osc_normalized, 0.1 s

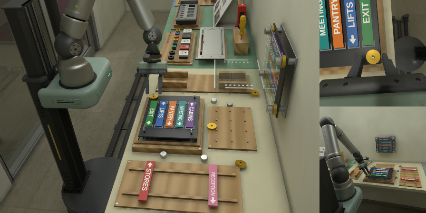R 382 -48 76, 0 -39 -92, -100 1 -1, 43. Base. Camera 606 -1113 786, -15 79 -59, 99 14 -7

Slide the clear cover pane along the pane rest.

[0.050, 0.029, 0.040, 0.007, 0.018, 0.047, 0.23, 0.000, 0.000, 0.000]
